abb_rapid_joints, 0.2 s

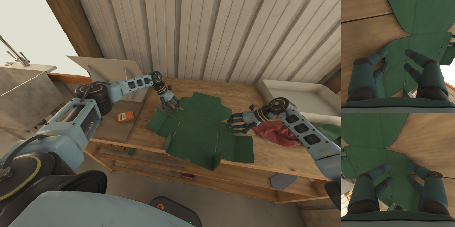R joints 65 31 -64 58 -84 77 -71, 595 -145 885, 0 53 -85, -1 -85 -53, 33, tips 18 -21 131, 19 28 132, -19 29 132, -19 -21 131. L joints 79 37 -92 55 -60 69 -81, 596 195 884, 0 -54 -84, 1 -84 54, 33, tips 19 21 131, 19 -28 132, -19 -28 132, -19 21 131. Torso joints 698. Base. Head 22 48. Camera 129 30 1396, 62 25 -75, 38 -93 0
T_ROB_R: MoveAbsJ [65.0,30.9,-64.2,57.9,-84.1,76.7,-70.9], vmax, fine, tool0;
T_ROB_R: g_MoveTo 33.1;
T_ROB_R: Set_thumb [18.4,-21.2,131.1];
T_ROB_R: Set_index [18.6,28.2,132.5];
T_ROB_R: Set_middle [-18.6,28.5,132.5];
T_ROB_R: Set_ring [-18.6,-21.0,130.8];
T_ROB_L: MoveAbsJ [78.6,37.3,-91.9,55.4,-59.8,69.3,-80.8], vmax, fine, tool0;
T_ROB_L: g_MoveTo 33.0;
T_ROB_L: Set_thumb [18.6,21.1,131.1];
T_ROB_L: Set_index [18.6,-28.1,132.4];
T_ROB_L: Set_middle [-18.6,-28.4,132.4];
T_ROB_L: Set_ring [-18.6,21.2,130.8];
Set_torso [698.2];
Set_base [0.0,0.0,0.0];
Set_head [22.0,48.0];

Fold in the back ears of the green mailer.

T_ROB_R: MoveAbsJ [65.8,31.0,-63.8,59.6,-83.7,77.3,-69.1], vmax, fine, tool0;
T_ROB_R: g_MoveTo 18.1;
T_ROB_R: Set_thumb [18.4,-20.7,131.1];
T_ROB_R: Set_index [18.6,18.1,130.5];
T_ROB_R: Set_middle [-18.6,18.5,130.4];
T_ROB_R: Set_ring [-18.6,-21.1,130.7];
T_ROB_L: MoveAbsJ [79.9,37.8,-91.5,57.4,-59.6,69.6,-79.0], vmax, fine, tool0;
T_ROB_L: g_MoveTo 18.0;
T_ROB_L: Set_index [18.6,-18.0,130.9];
T_ROB_L: Set_middle [-18.6,-18.3,130.9];
T_ROB_L: Set_ring [-18.6,21.1,131.6];
Set_head [21.9,48.0];
